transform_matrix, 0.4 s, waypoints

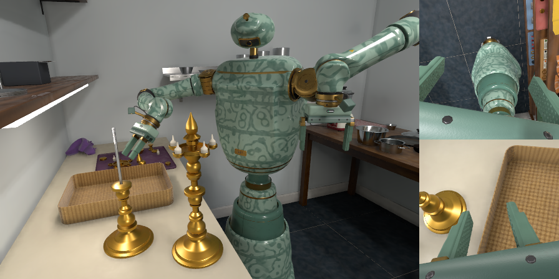R 544 -212 217, 71 -7 -70, -10 -99 -1, 45. L 256 365 284, -1 -1 -100, 57 -82 0, 110. Base. Camera 1003 593 523, -71 -64 -28, -66 75 -3
right matrix: 0.699 -0.105 0.707 0.544 -0.078 -0.994 -0.070 -0.212 0.711 -0.006 -0.703 0.217; gripper: 0.045
left matrix: 0.819 0.573 -0.010 0.256 0.573 -0.819 -0.006 0.365 -0.012 -0.001 -1.000 0.284; gripper: 0.110
base: 0.000 0.000 0.000

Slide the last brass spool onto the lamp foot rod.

right matrix: 0.656 -0.379 0.652 0.476 -0.270 -0.926 -0.266 -0.351 0.704 -0.002 -0.710 0.199
left matrix: 0.819 0.573 -0.010 0.256 0.573 -0.820 -0.005 0.365 -0.011 -0.002 -1.000 0.284
